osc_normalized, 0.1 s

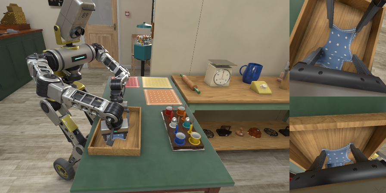R 544 -240 22, -24 30 -92, -78 -62 0, 77. L 496 -159 22, 25 -38 -89, -83 -55 0, 97. Base. Camera 907 -696 543, -38 80 -46, 89 45 4

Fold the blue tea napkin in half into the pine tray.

[0.000, 0.000, 0.000, 0.001, 0.000, -0.010, -0.47, -0.001, 0.003, 0.000, -0.004, -0.008, 0.013, -0.81, 0.000, 0.000, 0.000]
